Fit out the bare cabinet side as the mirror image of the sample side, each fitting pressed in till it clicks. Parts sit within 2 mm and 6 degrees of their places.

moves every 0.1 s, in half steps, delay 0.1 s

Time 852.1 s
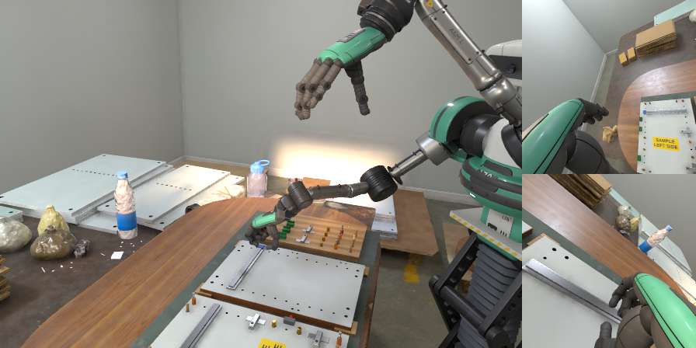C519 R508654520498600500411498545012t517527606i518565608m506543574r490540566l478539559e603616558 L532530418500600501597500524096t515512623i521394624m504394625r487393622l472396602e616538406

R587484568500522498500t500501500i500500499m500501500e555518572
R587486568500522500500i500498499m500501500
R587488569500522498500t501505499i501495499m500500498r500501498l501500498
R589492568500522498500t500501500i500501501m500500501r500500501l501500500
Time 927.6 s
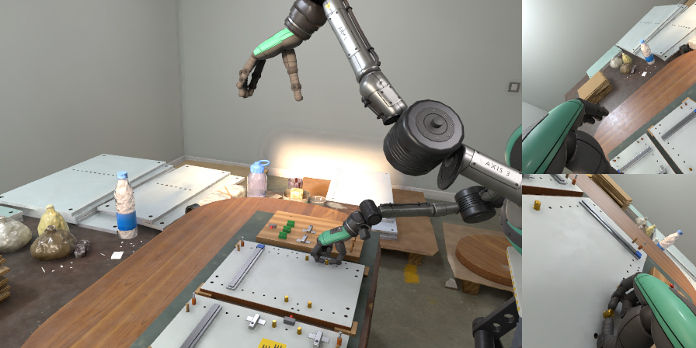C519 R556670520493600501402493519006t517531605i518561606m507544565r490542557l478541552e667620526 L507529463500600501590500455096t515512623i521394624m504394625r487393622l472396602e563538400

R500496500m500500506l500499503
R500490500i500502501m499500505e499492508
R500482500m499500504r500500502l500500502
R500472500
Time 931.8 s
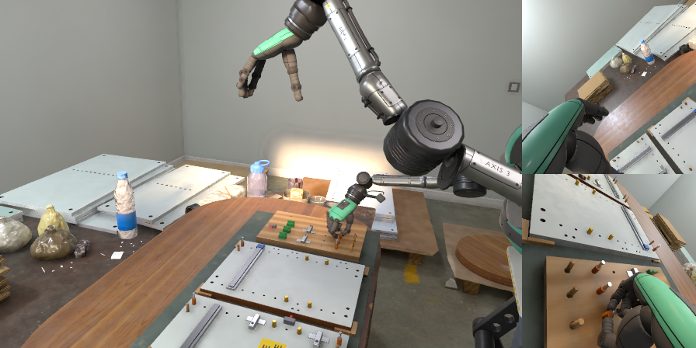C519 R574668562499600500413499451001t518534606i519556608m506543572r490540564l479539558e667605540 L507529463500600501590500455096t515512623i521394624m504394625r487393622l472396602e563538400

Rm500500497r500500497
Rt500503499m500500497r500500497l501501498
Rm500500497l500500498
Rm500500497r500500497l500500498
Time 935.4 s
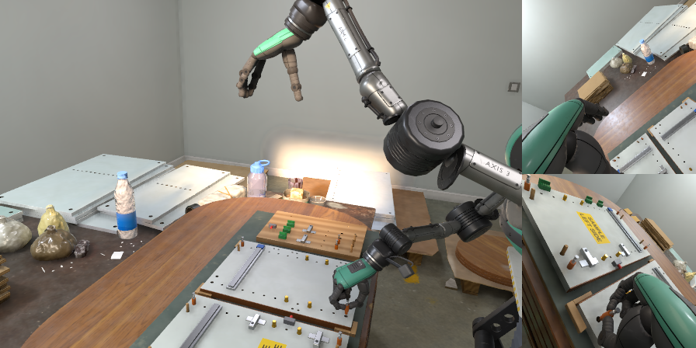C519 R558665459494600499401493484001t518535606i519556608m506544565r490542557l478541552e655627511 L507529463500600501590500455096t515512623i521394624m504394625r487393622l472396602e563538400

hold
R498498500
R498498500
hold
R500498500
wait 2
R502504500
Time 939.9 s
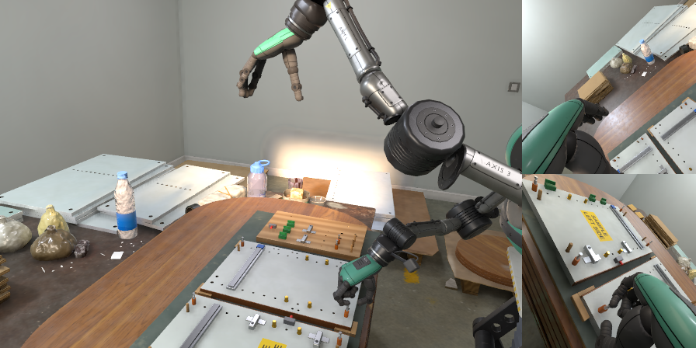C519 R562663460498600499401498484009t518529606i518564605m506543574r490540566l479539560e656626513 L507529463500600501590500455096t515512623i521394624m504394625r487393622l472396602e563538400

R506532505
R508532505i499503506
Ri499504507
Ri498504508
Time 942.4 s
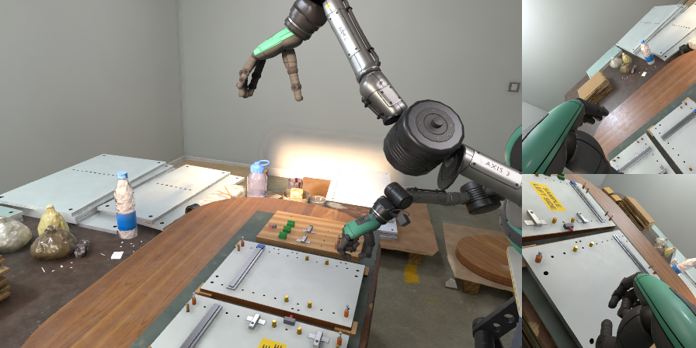C519 R572651503498600500400498499008t518530606i518564608m506543574r490540566l479539560e677612535 L507529463500600501590500455096t515512623i521394624m504394625r487393622l472396602e563538400

R528504616500512500500
R528510614500512500500
R528514614500512500500
R528516614502512500500
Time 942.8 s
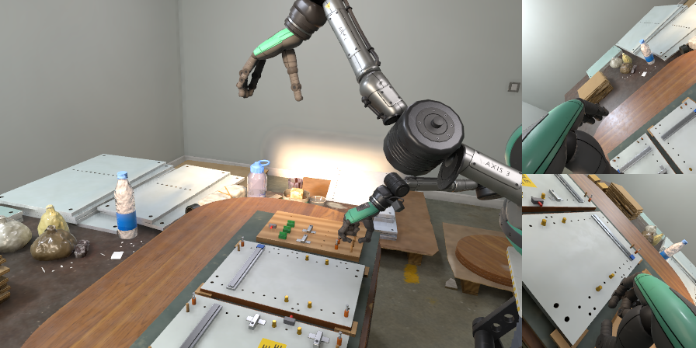C519 R577652523499600500400499506008t518530606i518564608m506543574r490540566l479539560e685606540 L507529463500600501590500455096t515512623i521394624m504394625r487393622l472396602e563538400

R530518614502510500500
R529520610500510500500
R526522599500510500500
R522526581500510500500
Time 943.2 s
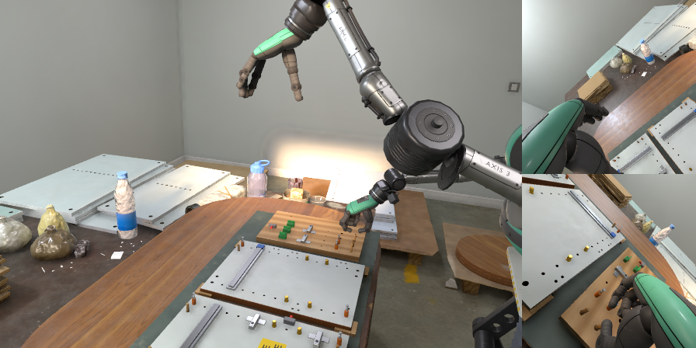C519 R583656548499600500401499514008t518530606i518564608m506543574r490540566l479539560e692598544 L507529463500600501590500455096t515512623i521394624m504394625r487393622l472396602e563538400

R514528554
R507528527502504500500
R503518508
hold
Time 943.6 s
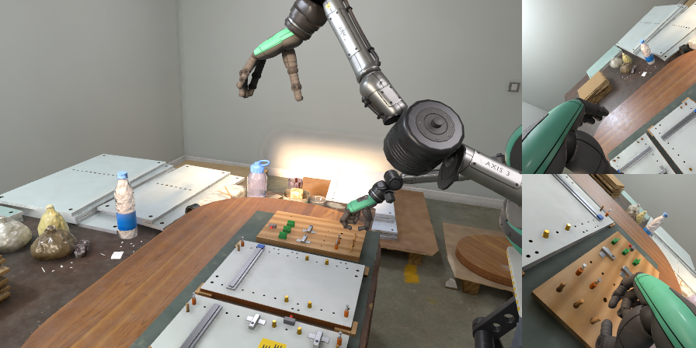C519 R586661558498600500402498518008t518530606i518564608m506543574r490540566l479539560e693598543 L507529463500600501590500455096t515512623i521394624m504394625r487393622l472396602e563538400

R500500500
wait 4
R500500498
hold
hold
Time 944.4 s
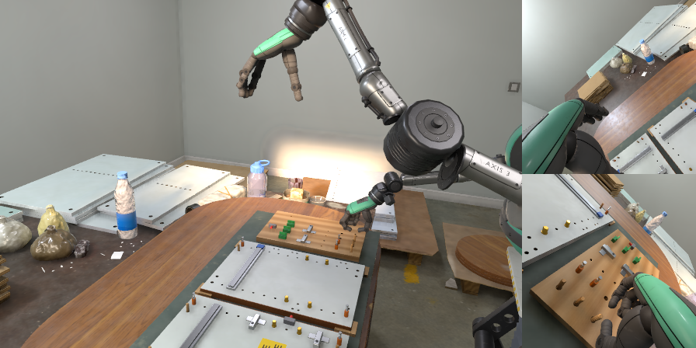C519 R586661558498600501402498519008t518530606i518564608m506543574r490540566l479539560e693598543 L507529463500600501590500455096t515512623i521394624m504394625r487393622l472396602e563538400

hold
R500506496498500500500
R501512492498500498500
R501520494498500498500
R500520498
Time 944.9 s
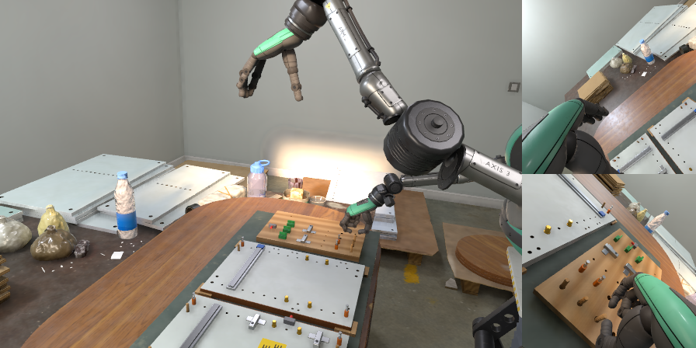C519 R586664557499600500402499519008t518530606i518564608m506543574r490540566l479539560e692600543 L507529463500600501590500455096t515512623i521394624m504394625r487393622l472396602e563538400

R500516500
R500510498
R500506500
hold
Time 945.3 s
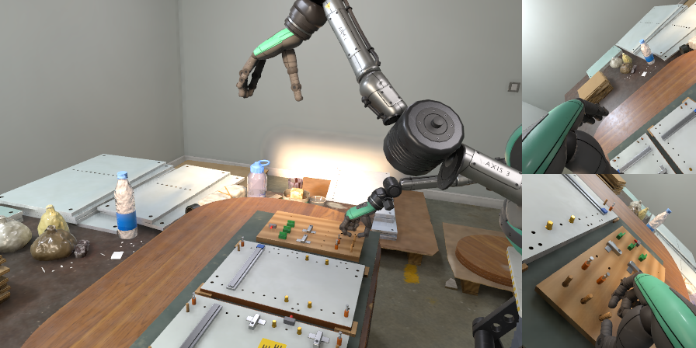C519 R586666557499600499402499519008t518530606i518564608m506543574r490540566l479539560e692601542 L507529463500600501590500455096t515512623i521394624m504394625r487393622l472396602e563538400

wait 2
Rt500504500i501495500
hold
Ri500495500
Rt500502500i500495500
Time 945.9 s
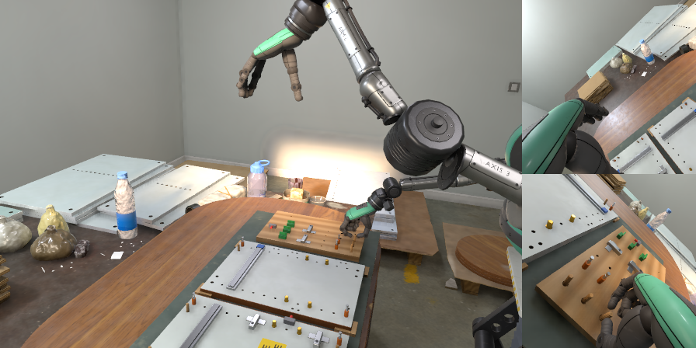C519 R586666557499600500402499519003t518533607i519560608m506543574r490540566l479539560e692601542 L507529463500600501590500455096t515512623i521394624m504394625r487393622l472396602e563538400

Rt500502500i500495500
Rt500502500i501494500
Rt500503500i501495499
Rt500500498i500498498
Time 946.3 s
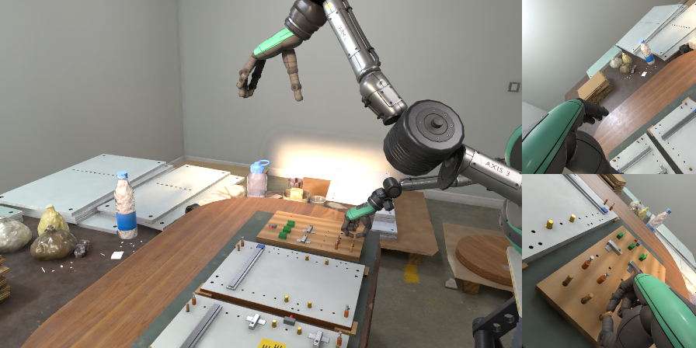C519 R586666557499600500402499519000t518535607i519555609m506543574r490540566l479539560e692601542 L507529463500600501590500455096t515512623i521394624m504394625r487393622l472396602e563538400

Rt500503497i500497497m500500497r500500498l500500498
Rr500500497l500500497
Rt501504499i501496499m500500497
Rm500500497r500500497l501500497
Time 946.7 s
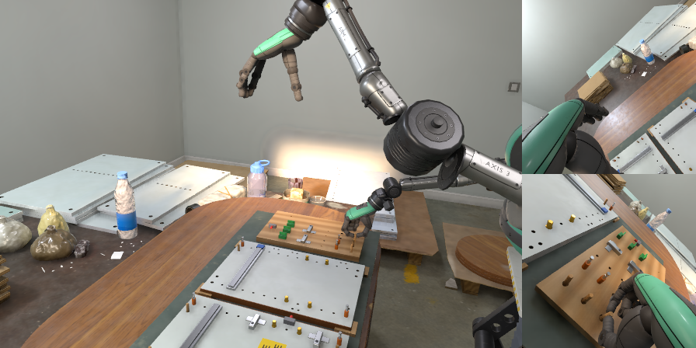C519 R586666557499600500402499519000t517535605i519554608m506543572r490540564l479539558e692601542 L507529463500600501590500455096t515512623i521394624m504394625r487393622l472396602e563538400

Rm500500497r500500497
Rm500500497l500501498
Rm500500497r499500497l500501498
R500496500
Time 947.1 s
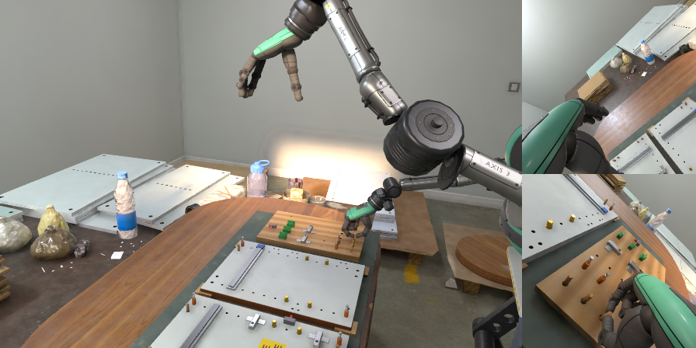C519 R586666557499600500402499519000t518535606i519554608m506543568r491540560l479540555e692601542 L507529463500600501590500455096t515512623i521394624m504394625r487393622l472396602e563538400

R500486500i500497497m500501498r500501498l500501498
R500472500
R500450496
R497432488m500500499r499501499
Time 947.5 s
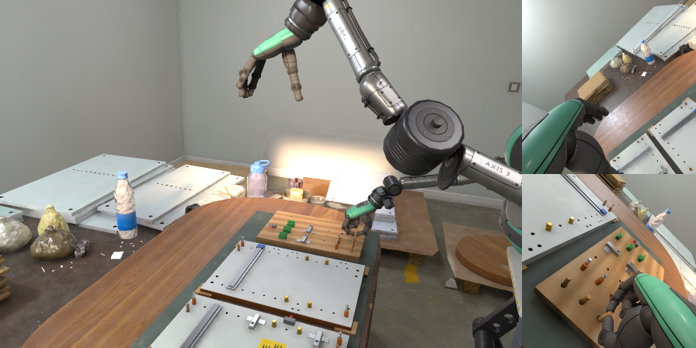C519 R586664557499600500402499519000t518535606i519554608m506544565r490541558l479541553e692600543 L507529463500600501590500455096t515512623i521394624m504394625r487393622l472396602e563538400

R488432459500500502500
R478446423
R470464398
R469474390500500502500
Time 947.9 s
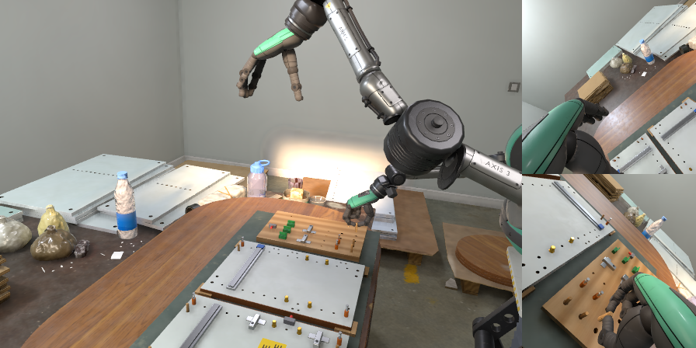C519 R583651547498600500402498518000t518535606i519554608m506544564r490542557l478541552e691598544 L507529463500600501590500455096t515512623i521394624m504394625r487393622l472396602e563538400

R470482388
R470484388500500502500
R469486390
R470490388500500502500
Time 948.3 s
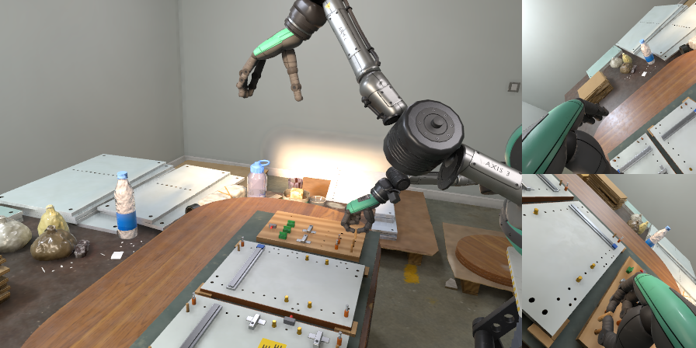C519 R577647525497600500402497519000t518535606i519554608m506544564r490542557l478541552e684607539 L507529463500600501590500455096t515512623i521394624m504394625r487393622l472396602e563538400

R470496388e443544466
R470502386500500502500
R470506388502500502500
R472510388
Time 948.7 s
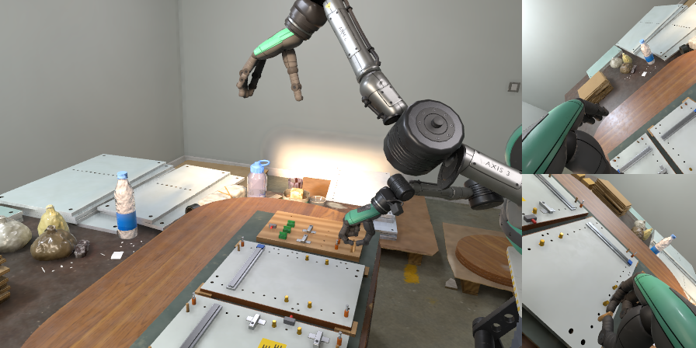C519 R571647502496600500402496519000t518535606i519554608m506544564r490542557l478541552e672617531 L507529463500600501590500455096t515512623i521394624m504394625r487393622l472396602e563538400

R472512388502500502500
R471516390
R471522390500498502500
R472528399500498502500
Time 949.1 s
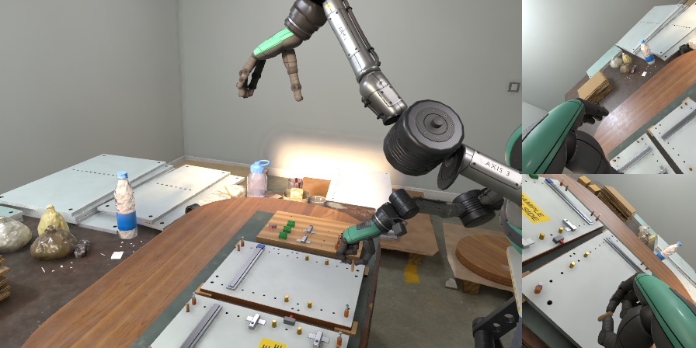C519 R566649483495600501402495519000t518535606i519554608m506544564r490542557l478541552e663623521 L507529463500600501590500455096t515512623i521394624m504394625r487393622l472396602e563538400

R482544424
R491556455500500502500
R498554482e505508488
R498538496500500502500e506502499
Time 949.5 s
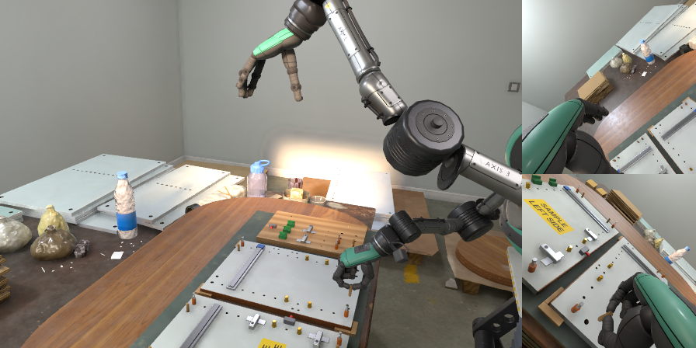C519 R561659467494600501402494519000t518535606i519554608m506544564r490542557l478541552e657628510 L507530463500600501590500455096t515512623i521394624m504394625r487393622l472396602e563538400

R500520502
hold
hold
hold
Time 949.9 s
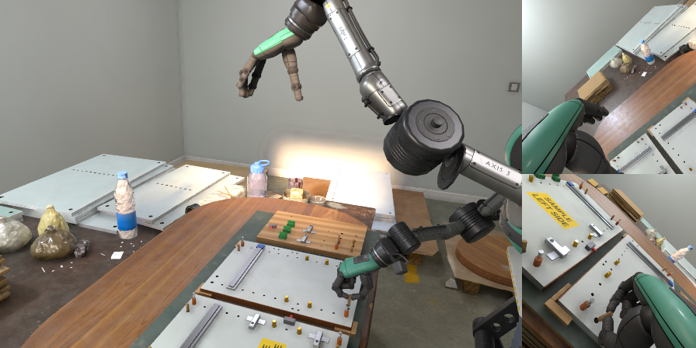C519 R561663467494600501402494518000t518535606i519554608m506544564r490542557l478541552e658628511 L507529463500600501590500455096t515512623i521394624m504394625r487393622l472396602e563538400

hold
R500504500498500498500
R498508500
R498508500498502498500
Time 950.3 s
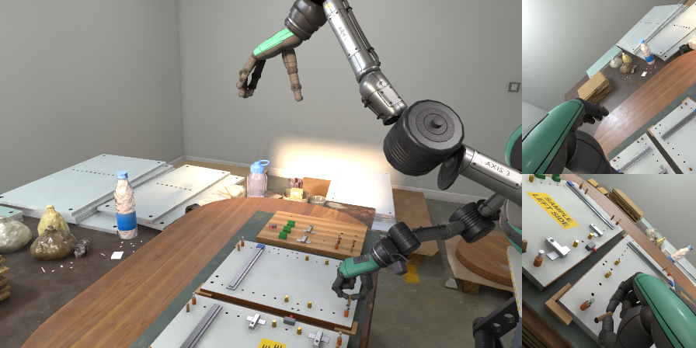C519 R561664467495600500402495518000t518535606i519554608m506544564r490542557l478541552e658628510 L507529463500600501590500455096t515512623i521394624m504394625r487393622l472396602e563538400

R498506500
R500506500
R500506500
R502504500
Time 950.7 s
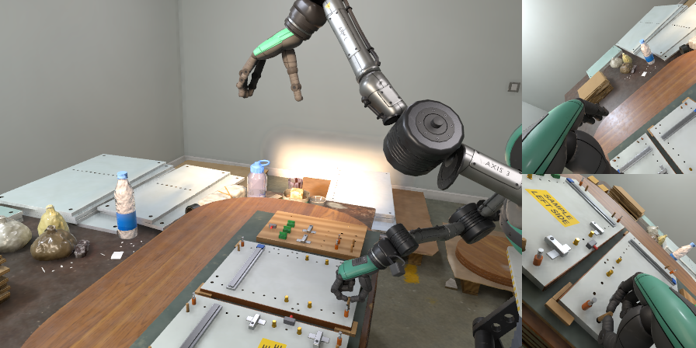C519 R561665466495600500402495519000t518535606i519554608m506544564r490542557l478541552e657628510 L507529463500600501590500456096t515512623i521394624m504394625r487393622l472396602e563538400

hold
hold
hold
Rt500502499i500498499
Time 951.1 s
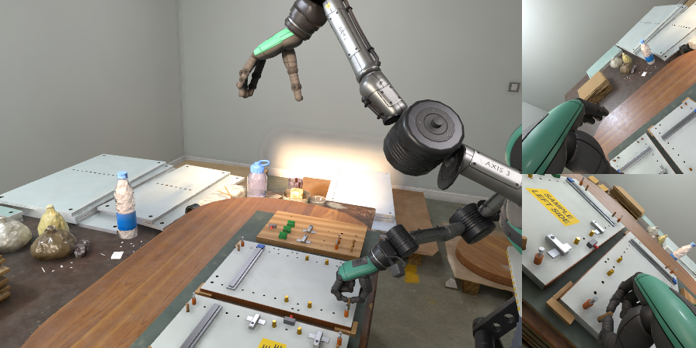C519 R561665467495600500402495519000t518535606i519554608m506544564r490542557l478541552e658628510 L507529463500600501590500455096t515512623i521394624m504394625r487393622l472396602e563538400

Rt500500501i500499500
Rt500499500i500501500
Rt500498500i500502500
Rt500497499i500503499
Rt500497500i499503499
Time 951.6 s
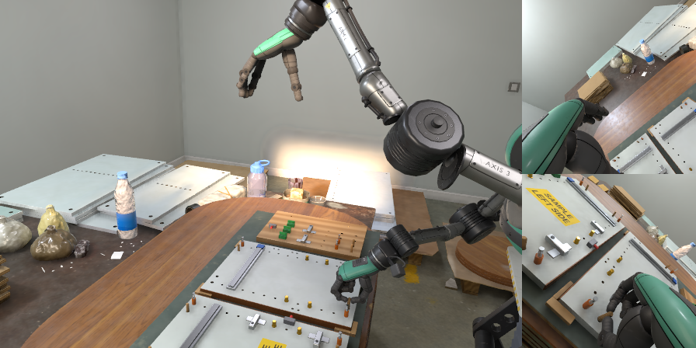C519 R561666467495600500402495519001t518534606i519556608m506544564r490542557l478541552e658628510 L507529463500600501590500455096t515512623i521394624m504394625r487393622l472396602e563538400

R500500500t500496500i499507500m500499504r500500502l500499502
Rt500498501m500500506r500500504l500499504
Rt500499500m500500506r500499503l500499503
Rm500500505r500500502
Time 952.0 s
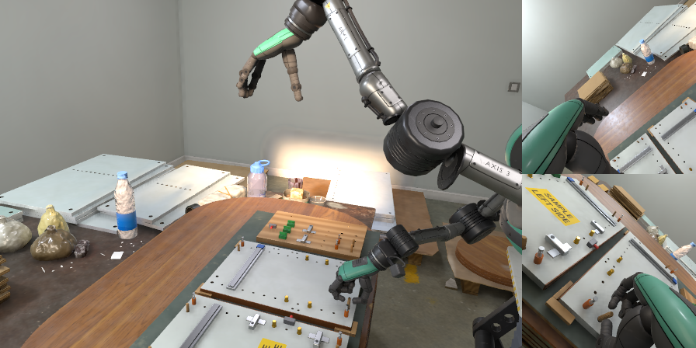C519 R561666467495600500402495519008t518530606i518563608m506544569r490541560l478540555e658628510 L507529463500600501590500455096t515512623i521394624m504394625r487393622l472396602e563538400

R500494500r500500502l501500502
R500486500m500500502r500500502
R500478500m500500502r500500502
R500474500r500500502l500500502
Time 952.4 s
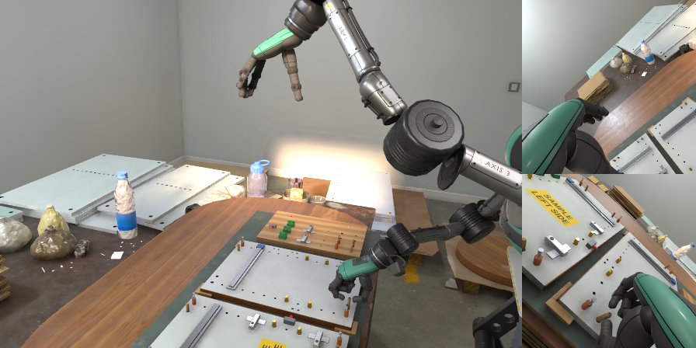C519 R561663467495600500402495519008t518530606i518563608m506543573r490541563l479540557e657628510 L507529463500600501590500455096t515512623i521394624m504394625r487393622l472396602e563538400

R504478498500500498500r500500502
R514488497501498494500
R521496496501498494500r500499501
R522498498501500494500r500499501l501499501
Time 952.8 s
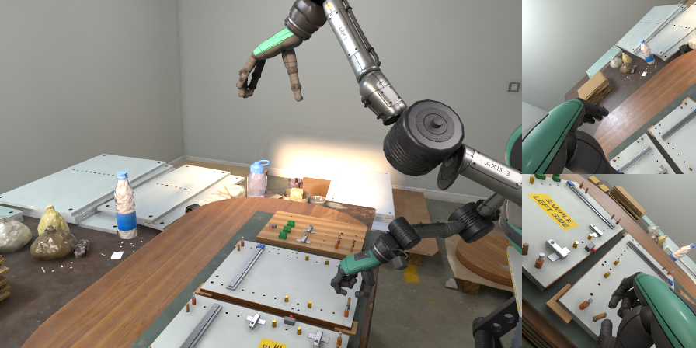C519 R563661466498600500402498518008t518530606i518563608m506543574r490541565l478540559e657627511 L507529463500600501590500455096t515512623i521394624m504394625r487393622l472396602e563538400

R516498498501500494500
R508500499
hold
hold
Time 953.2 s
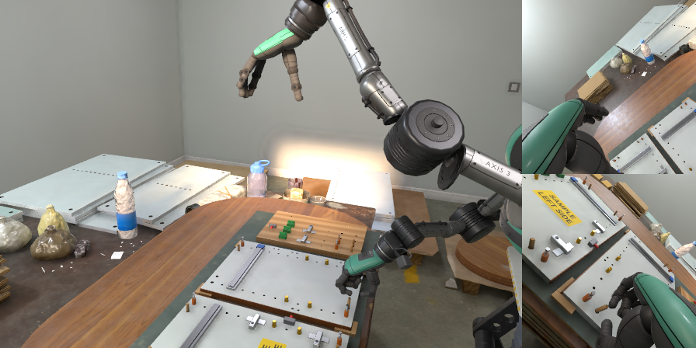C519 R566660466500600500402500518008t518530606i518563608m506543574r490540566l479539560e658628511 L507529463500600501590500455096t515512623i521394624m504394625r487393622l472396602e563538400

hold
R502502500
R502506500498500502500
R502508498
R500508500
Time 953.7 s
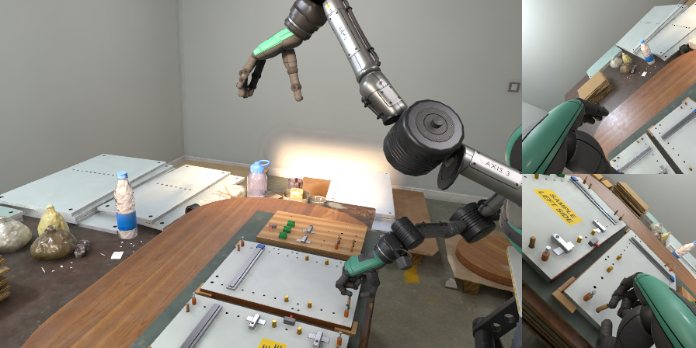C519 R566662466500600499402500518008t518530606i518563608m506543574r490540566l479539560e659628511 L507529463500600501590500455096t515512623i521394624m504394625r487393622l472396602e563538400

R500510500
R500512502
R502516502
R502522502
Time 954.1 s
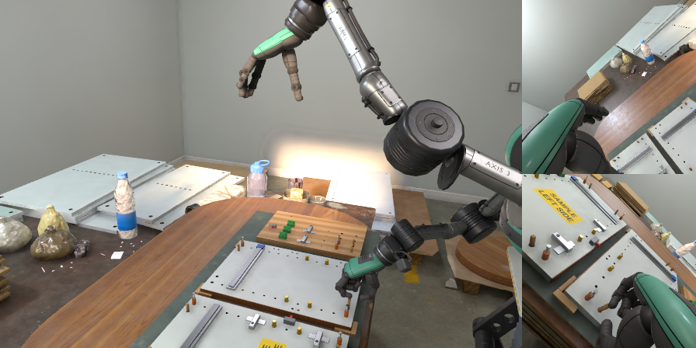C519 R566663466499600499402499518008t518530606i518562606m506543574r490540566l479539560e659628511 L507529463500600501590500455096t515512623i521394624m504394625r487393622l472396602e563538400

R502526502i499502502
R502530504i499504504
R502530504
R504534504i498506506
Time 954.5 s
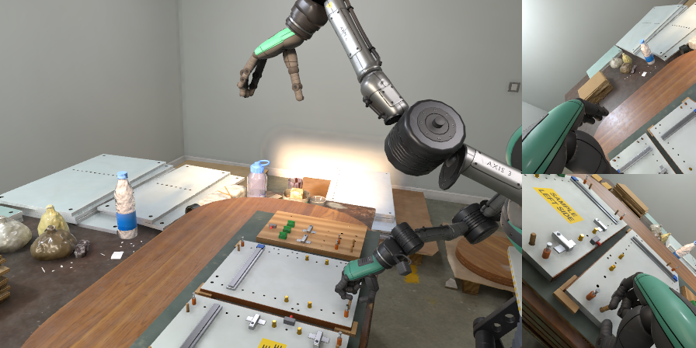C519 R565665466497600499402498518006t518530606i519559603m506543574r490540566l479539560e660628510 L508529463500600501590501455096t515512623i521394624m504394625r487393622l472396602e563538400

Ri498508508
Ri497509510
R505530507i497511511
Ri497512512
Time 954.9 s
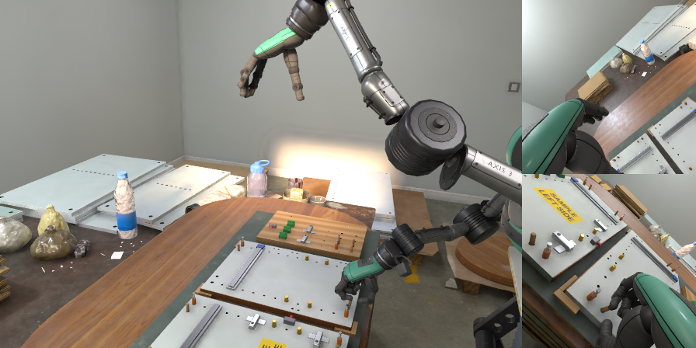C519 R565665466497600499402497518006t518530606i519559602m506543574r490540566l479539560e660628510 L508529463500600501590501456096t515512623i521394624m504394625r487393622l472396602e563538399

Ri497514512
Ri496514511
Ri496514510
hold
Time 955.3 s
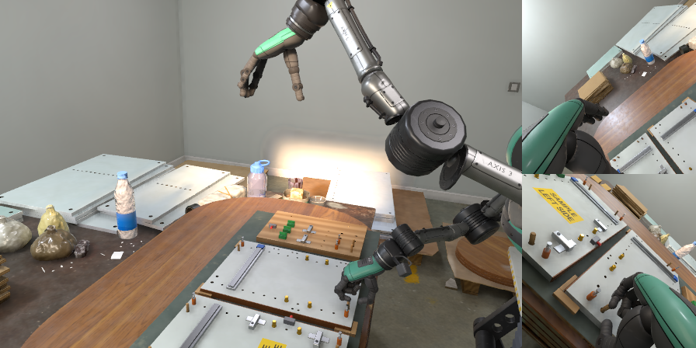C519 R565665466497600499402497518008t518530606i518562607m506543574r490540566l479539560e660628510 L508529463500600501590501456096t515512623i521394624m504394625r487393622l472396602e563538400

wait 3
Ri497511508
hold
hold
R504518504
R502508502
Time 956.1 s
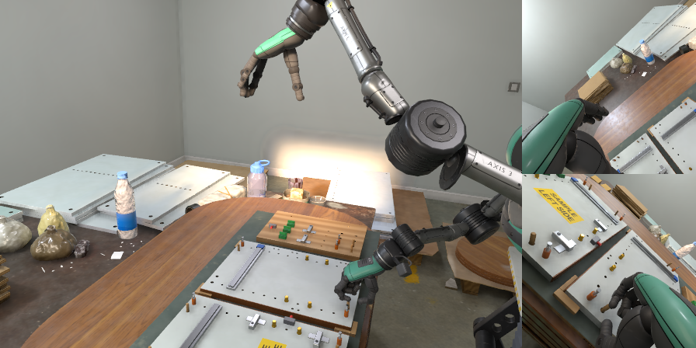C519 R565665466497600499402497518008t518530606i518563607m506543574r490540566l479539560e660628510 L508529463500600501590501455096t515512623i521394624m504394625r487393622l472396602e563538400

R500500500i497511507e488496501
R498498500
R498496502
R498494504i498508502
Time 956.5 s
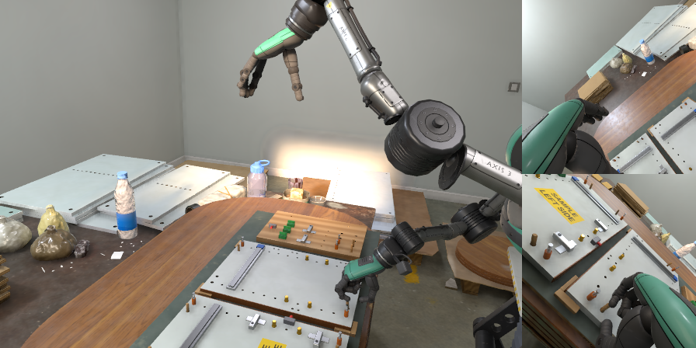C519 R565664466499600499402499518010t518530606i517567611m506543574r490540566l479539560e659628511 L507529463500600501590500455096t515512623i521394624m504394625r487393622l472396602e563538400

R498486504500502498500t500499500i499506501
R499476506500504498500i500499498
R501464526500510500500i502492495
R505460553500514500500i502492495
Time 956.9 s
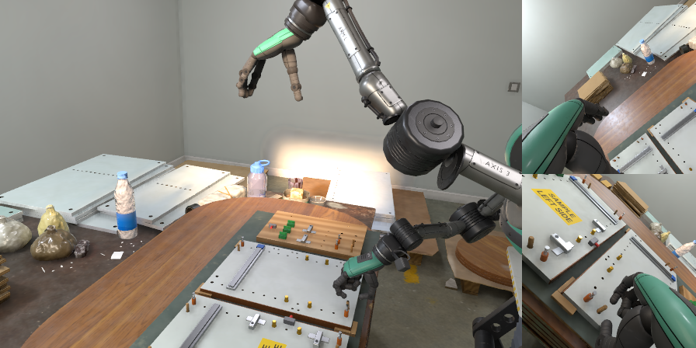C519 R565661467500600499402500520014t518529606i516572612m506543574r490540566l479539560e658627511 L507529463500600501590500455096t515512623i521394624m504394625r487393622l472396602e563538400

R507466583500520500500i501494497
R507472603500524500500
R508480613500526500500
R510484618500526500500e529480545
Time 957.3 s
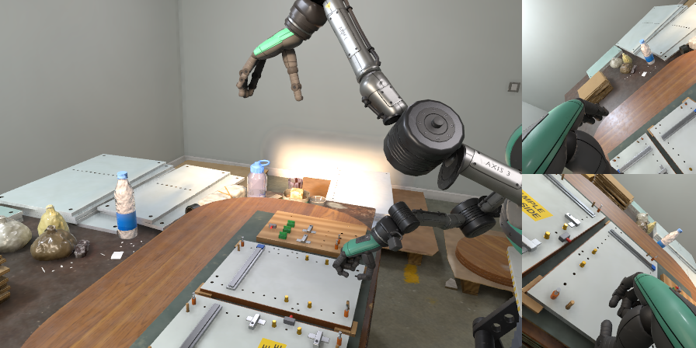C519 R566654484499600499406500534010t518529606i517565608m506543574r490540566l479539560e663625518 L507529463500600501590500455096t515512623i521394624m504394625r487393622l472396602e563538400

R510488616500526500500e530478543
R510492618500526500500
R510498616500526498500
R510504616500526498500
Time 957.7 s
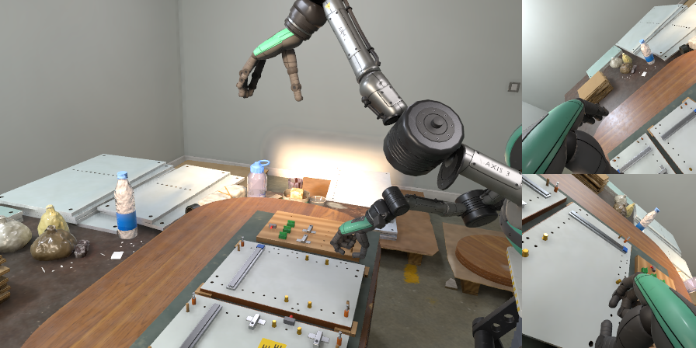C519 R568652507499600499414500550010t518529606i517565608m506543574r490540566l479539560e669621526 L507529463500600501590500455096t515512623i521394624m504394625r487393622l472396602e563538400

R508510615502526500500
R510514616502524500500
R510518616500524500500
R510518612500524500500e510482519
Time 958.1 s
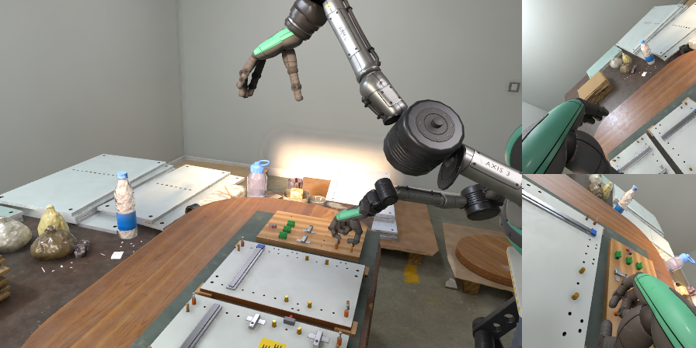C519 R570654531499600499424500565010t518529606i517565608m506543574r490540566l479539560e673618530 L507529463500600501590500455096t515512623i521394624m504394625r487393622l472396602e563538400

R507520601502524500500
R507520585502520500500
R506524557500514500500
R503522530500510500500
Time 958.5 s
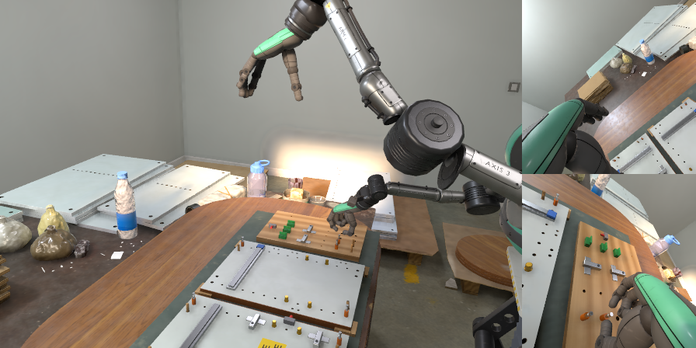C519 R571657548499600499433500575010t518529606i517565608m506543574r490540566l479539560e673616532 L507529463500600501590500455096t515512623i521394624m504394625r487393622l472396602e563538400

R501514510
hold
hold
R500510500502500500500
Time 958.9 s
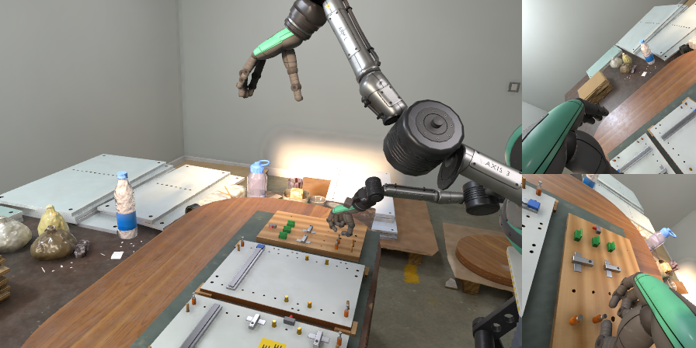C519 R572660553499600499437500577010t518529606i517565608m506543574r490540566l479539560e673616532 L507529463500600501590500456096t515512623i521394624m504394625r487393622l472396602e563538400

R500522500504500498500
R500532500
R500534500
R500528500
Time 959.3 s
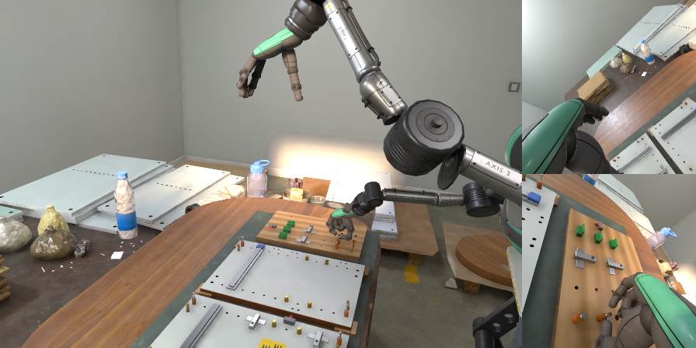C519 R571666553500600501437499577010t518529606i517565608m506543574r490540566l479539560e673617530 L507529463500600501590500455096t515512623i521394624m504394625r487393622l472396602e563538400

R502520500
R500508500
hold
hold
